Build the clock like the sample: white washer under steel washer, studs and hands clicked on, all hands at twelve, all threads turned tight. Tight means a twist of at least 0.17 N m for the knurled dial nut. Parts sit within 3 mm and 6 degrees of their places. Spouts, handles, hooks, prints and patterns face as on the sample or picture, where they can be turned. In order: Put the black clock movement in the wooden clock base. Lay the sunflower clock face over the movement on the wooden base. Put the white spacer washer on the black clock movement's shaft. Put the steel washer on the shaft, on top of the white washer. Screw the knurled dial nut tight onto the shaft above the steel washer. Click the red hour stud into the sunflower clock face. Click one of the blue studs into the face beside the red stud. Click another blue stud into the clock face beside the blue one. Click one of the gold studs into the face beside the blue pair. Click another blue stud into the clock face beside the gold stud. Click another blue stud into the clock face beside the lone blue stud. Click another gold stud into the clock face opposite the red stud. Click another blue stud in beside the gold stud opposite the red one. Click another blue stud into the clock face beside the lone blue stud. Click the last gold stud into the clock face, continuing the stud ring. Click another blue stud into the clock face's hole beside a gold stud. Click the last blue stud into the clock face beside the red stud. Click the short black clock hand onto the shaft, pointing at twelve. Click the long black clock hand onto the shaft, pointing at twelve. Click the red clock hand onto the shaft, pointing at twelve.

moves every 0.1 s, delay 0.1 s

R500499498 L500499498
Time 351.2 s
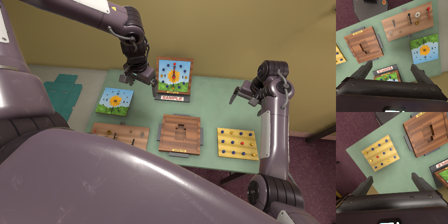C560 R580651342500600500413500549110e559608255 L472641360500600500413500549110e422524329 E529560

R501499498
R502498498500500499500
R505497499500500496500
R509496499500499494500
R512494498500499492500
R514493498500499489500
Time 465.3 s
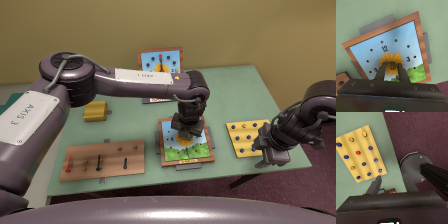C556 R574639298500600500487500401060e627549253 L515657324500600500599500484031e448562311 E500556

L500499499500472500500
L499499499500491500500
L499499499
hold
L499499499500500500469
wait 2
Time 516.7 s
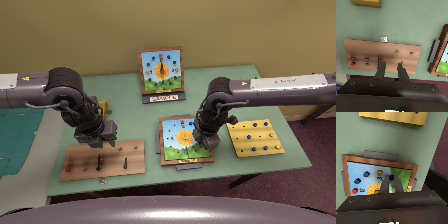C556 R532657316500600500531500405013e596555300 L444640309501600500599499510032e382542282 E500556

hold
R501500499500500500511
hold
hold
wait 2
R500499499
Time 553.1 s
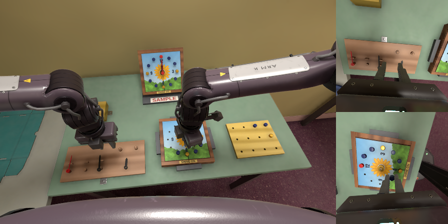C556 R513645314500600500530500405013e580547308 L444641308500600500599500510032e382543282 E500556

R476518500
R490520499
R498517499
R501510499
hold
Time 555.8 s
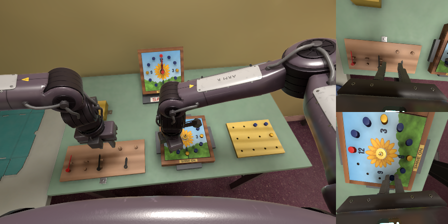C556 R502657315500600500530500405013e567555312 L444640309501600501599499510032e382543282 E500556

hold
hold
R501507499
R501501499
R500500499
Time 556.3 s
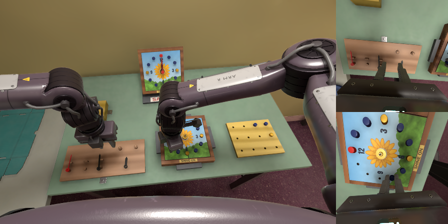C556 R502657315500600500531500405013e567555312 L444640309501600500599499510032e382543283 E500556

hold
hold
hold
R500500498500500500511
hold
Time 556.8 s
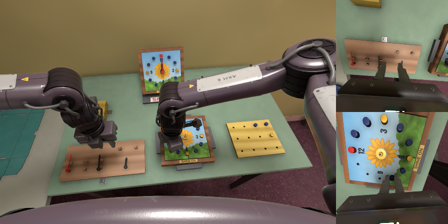C556 R502657314500600500530500405013e567555311 L444640308501600500599499510032e382543282 E500556

hold
hold
hold
hold
hold
hold
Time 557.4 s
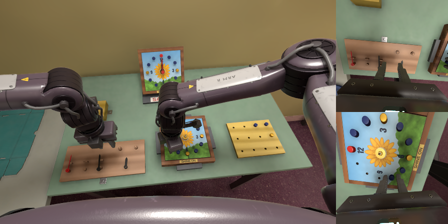C556 R501657314500600500530500405024e567555311 L445640308501600500599499510032e382543282 E500556

R502487500
R504475500e506483500
R514470501
R527472502
R542483504
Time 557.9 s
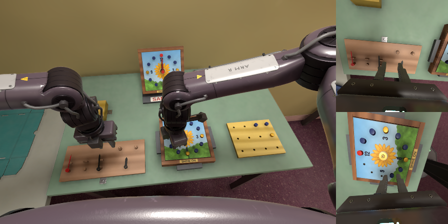C556 R506646314500600500530500405024e571548311 L445640308501600500599499510032e382542281 E500556

R551495506
R555500507e544494480
R555500506
R554500506
R554501506
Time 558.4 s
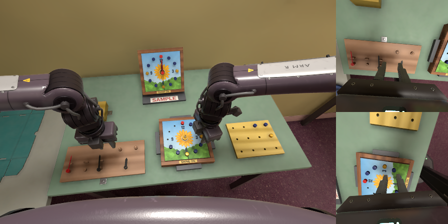C556 R536645318500600500530500405024e600545297 L444641308500600500599500510032e382543282 E500556

R554500506
R554500507
R554500507e525498470
R554500506e522498470
R553500506e519501472
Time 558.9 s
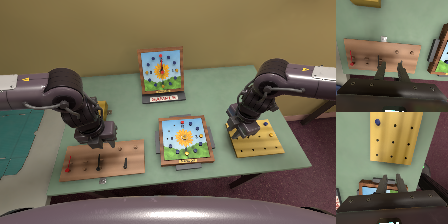C556 R563645322500600500530500405024e614544282 L444640308500600500599499510032e382542282 E500556

R553500507e516502474
R554501506e513503476
R553500506e510504480
R553500507e507503485
R551503507e505502489
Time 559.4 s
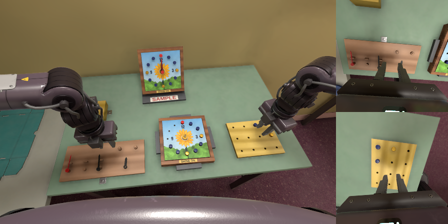C556 R596645327500600500530500405024e624546265 L444640309500600500599500510032e381543282 E500556

R541513505e502508497
R529522503
R515526501
R503523501
R499517499
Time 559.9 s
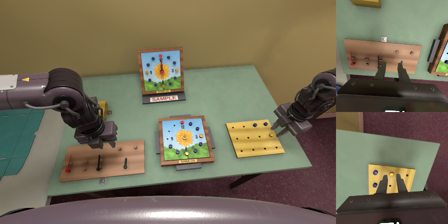C556 R610656329500600500530500405024e624549265 L444640308500600500599500510032e381543282 E500556

R499511498
R499508499
R499507499
hold
R499500499
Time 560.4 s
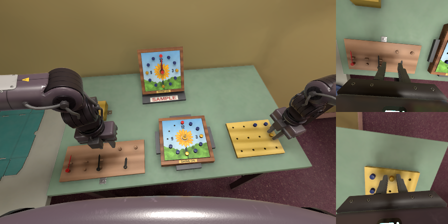C556 R610662328500600500530500405024e623551267 L444640308500600500599500510032e381543282 E500556

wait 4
R498499499
hold
hold
hold
R499499499500500500476
hold
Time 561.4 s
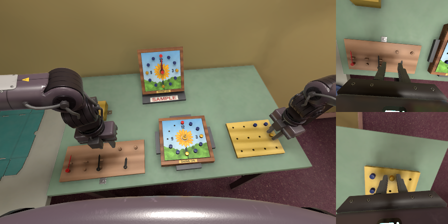C556 R610662328500600500530500405024e623551267 L444640308500600500599500510032e381543282 E500556

hold
hold
hold
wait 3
R499488499
R499476499
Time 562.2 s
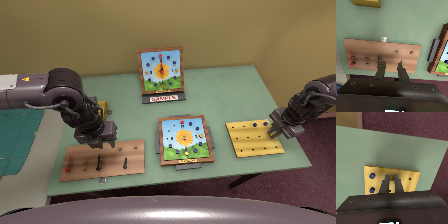C556 R610662328500600500530500405013e623551268 L444640308500600500599500510032e381543282 E500556

R494466499
R485463498
R469473497
R455487496
R449495497
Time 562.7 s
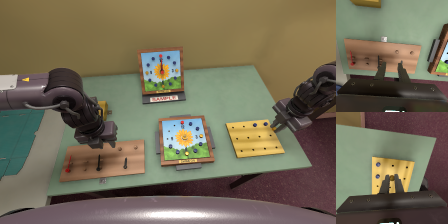C556 R603646328500600500530500405013e624548264 L444640309500600500599500510032e381543282 E500556

R447498497
R447499496e487497526
R448499495e484495529
R448498496
R447499496
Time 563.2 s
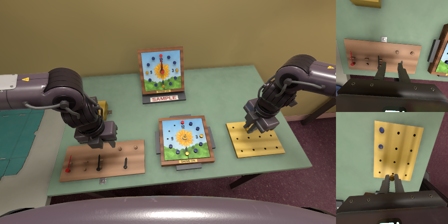C556 R574645326501600500530500405013e619547276 L444640308500600500599500510032e382543282 E500556

R448499496
R448499496
R448499496e468500532
R448498497e465499531
R449498497e464503528
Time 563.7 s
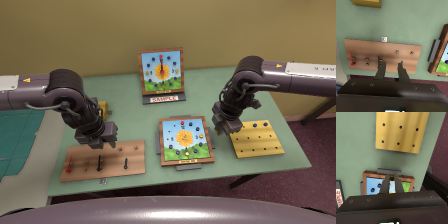C556 R545645325500600500530500405013e605547293 L444641308500600500599500510032e382543282 E500556

R448499496e462505526
R449499496e458504524
R449498496e456503521
R449500496e453499518
R452502496e452494514
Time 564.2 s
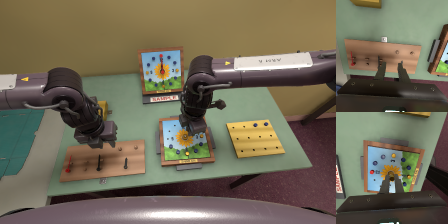C556 R517644323500600500530500405013e583548307 L444640308501600500599499510032e382543281 E500556

R463510497
R475518498
R488520499
R498517499
R502510499
